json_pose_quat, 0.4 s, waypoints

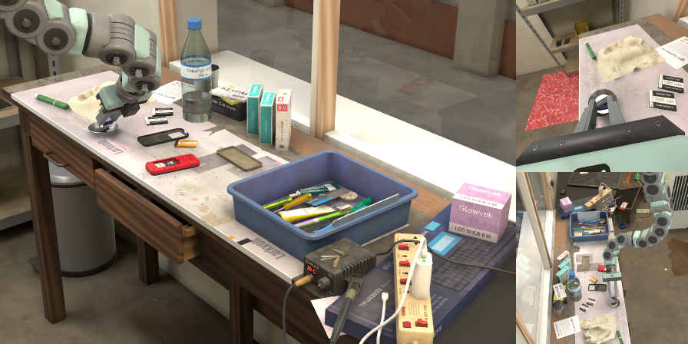R 301 224 46, 0 73 -68, 100 0 0, 23. Camera -602 -1463 822, 56 70 -44, 78 -63 0
{"arm": {"position": [0.301, 0.224, 0.046], "rotation": [0.284, -0.647, -0.649, -0.283], "gripper": 0.023}}

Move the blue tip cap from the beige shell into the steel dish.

{"arm": {"position": [0.300, 0.229, 0.030], "rotation": [0.279, -0.655, -0.642, -0.287], "gripper": 0.038}}
